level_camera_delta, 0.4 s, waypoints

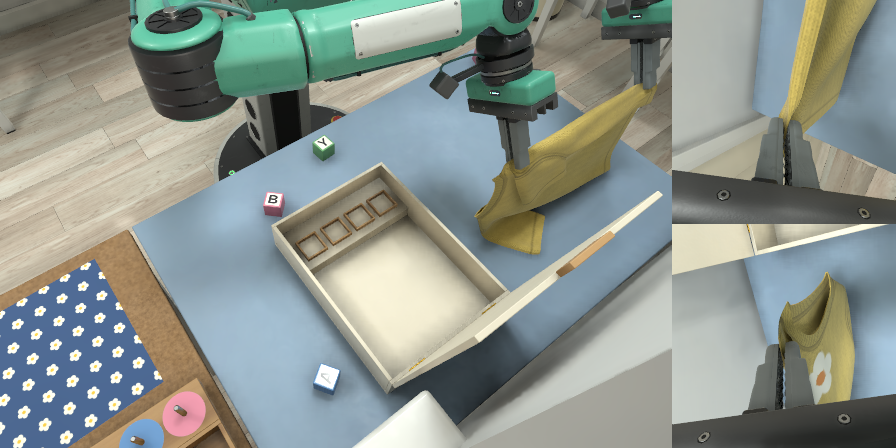R 261 509 429, 31 84 -44, -46 54 70, 4. L 500 508 591, 31 84 -45, -48 55 69, 3. Camera 1474, 1 85 53, 100 -1 0

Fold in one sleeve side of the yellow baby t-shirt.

R480530520505500504499 L480530520498500499499
